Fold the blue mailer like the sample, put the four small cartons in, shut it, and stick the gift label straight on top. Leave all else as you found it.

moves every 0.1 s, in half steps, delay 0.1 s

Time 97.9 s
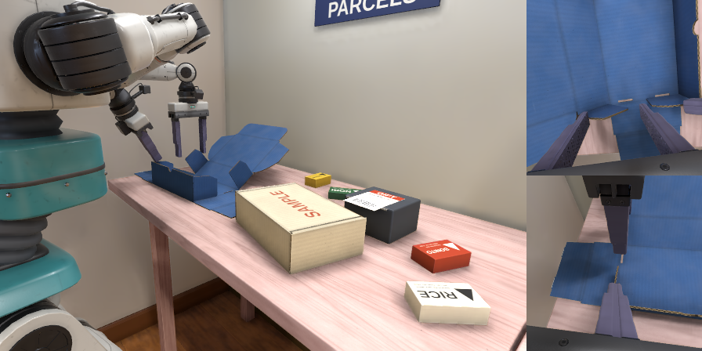C514 R416554507528585545568515429000e457467443 L439554528500600500428500431085e365485512

L477504479
L470506473494500507500
L465512471
L461522468495500504500
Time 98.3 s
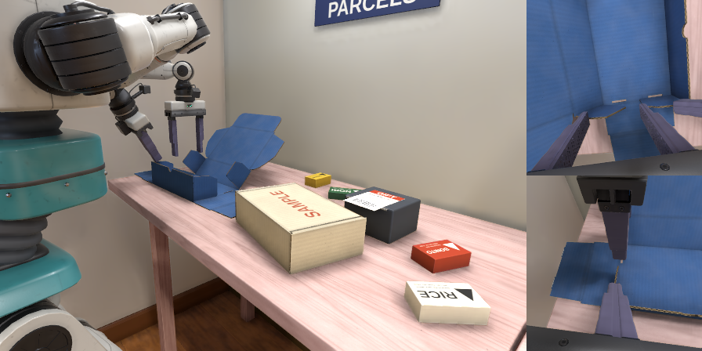C514 R416554507528585545569515429000e457467443 L436553525499600500428500431077e362485513

L464530469496500501500
L472532479498500501500e473508507
R507522502 L485530489498500501500e484504504
R504504499 L492528497
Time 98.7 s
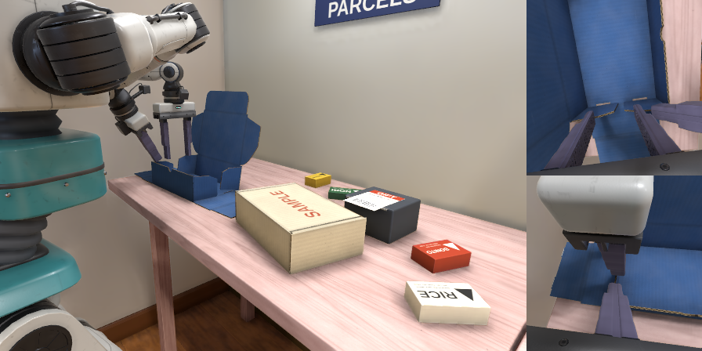C514 R416554507528585545569515429000e457467443 L429555518501600501428502431066e354485515

R502484488496500500500 L496526501
R503468458496500501500e517464484 L500526500
R511466425494500502500 L502528499
R535478415491500506500 L502528499
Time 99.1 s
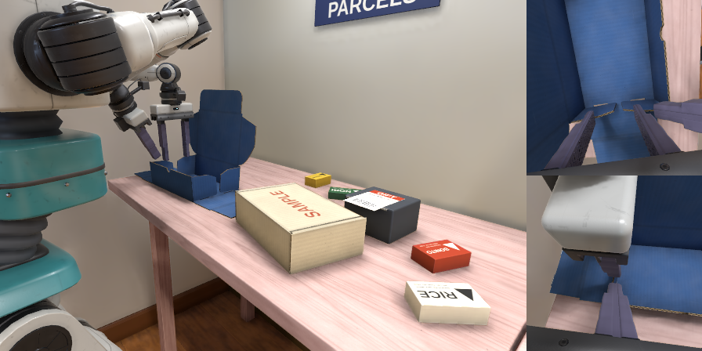C514 R417550503528586543568514428000e459464441 L428555517502600501428502431066e352485515

R563492421488500507500 L502528499
R588500429484498509500e600484443
R601506430480498510500e607492429
R604510431481500512500e609500416 L499528503
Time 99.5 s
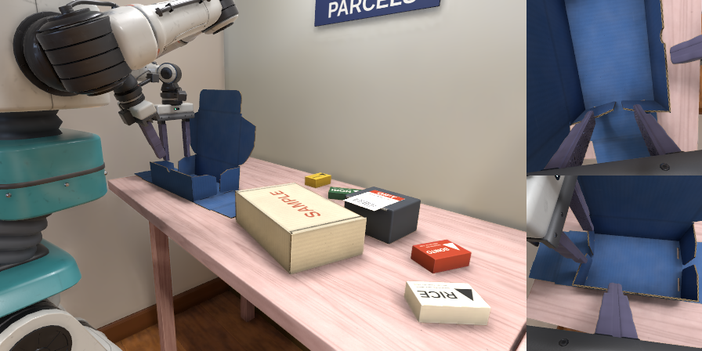C514 R426547487524589538569512428000e477458432 L429555517502600501428502431066e353485515

R604512431481500512500e599508409
R605510433480500510500e588512403
R605508433480500510500e577514396
R605510433482498509500e565520392
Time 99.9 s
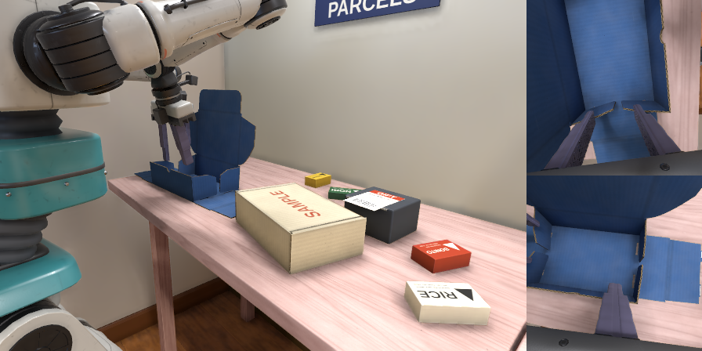C514 R452548469515596525568508428000e499459412 L429555517502600501427502431066e353485515

R603512435482498509500e552522393
R599520441482500509500e540526405
R594528450484500509500e528528420
R588540456485498506500
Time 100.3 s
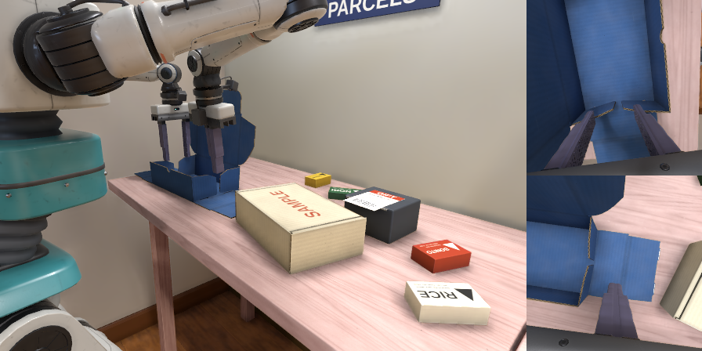C514 R474551454507599513569504427000e512464388 L429555517502600501427502431066e353485515

R585550464487498505500
R581558470487500505500
R574558475489500504500
R546536486
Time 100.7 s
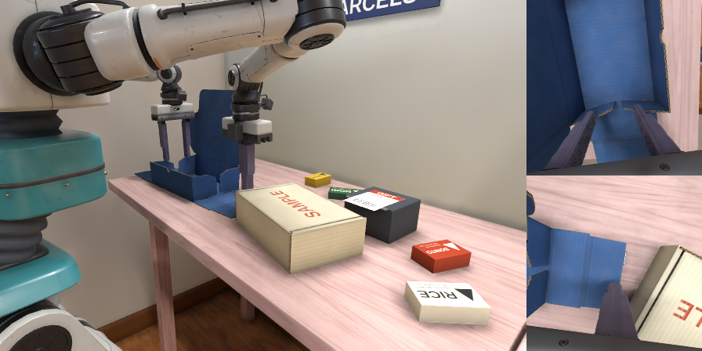C514 R492561445501600503569501428000e516472376 L429555517502600501427502431066e353485515

R516512498
hold
R500502504
hold
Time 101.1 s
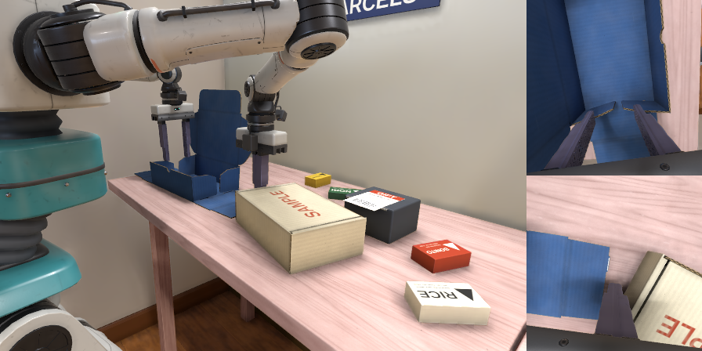C514 R498565443500600500569500428000e516475374 L429555517502600501427502431066e353485515

hold
R502502506
R503504507
hold
hold
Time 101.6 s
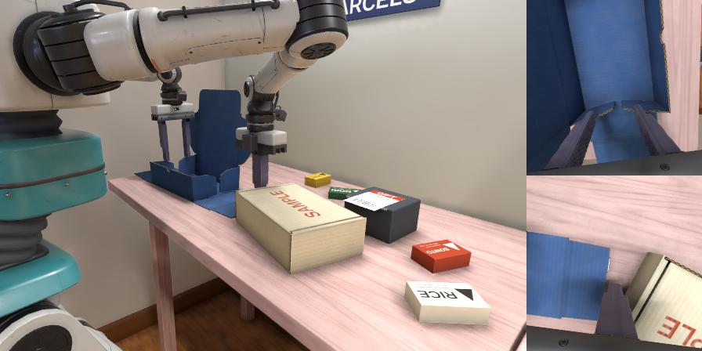C514 R498566444501600500569500428000e516475375 L429555517502600501427502431066e353485515

R499524503e499502509
R499544503e500508515
R501540502
R501526504
